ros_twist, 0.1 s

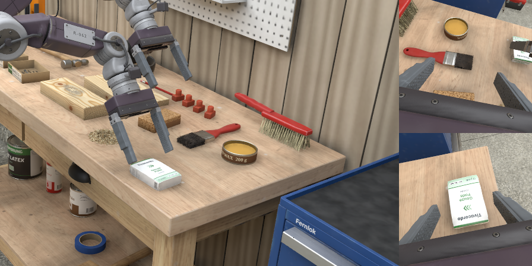R 592 -2 937, 48 -43 -77, -66 -75 0, 98. L 598 263 1029, 54 -47 -70, -67 -75 -2, 110. Camera 748 -1274 1560, -3 92 -40, 99 8 10

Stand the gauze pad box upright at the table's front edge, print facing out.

right_twist: {linear: {x: 0.032, y: -0.026, z: -0.092}, angular: {x: 0.00, y: 0.00, z: 0.00}}
right_gripper: {position: 0.098}
left_twist: {linear: {x: 0.000, y: 0.000, z: 0.000}, angular: {x: 0.00, y: 0.00, z: 0.00}}
left_gripper: {position: 0.110}
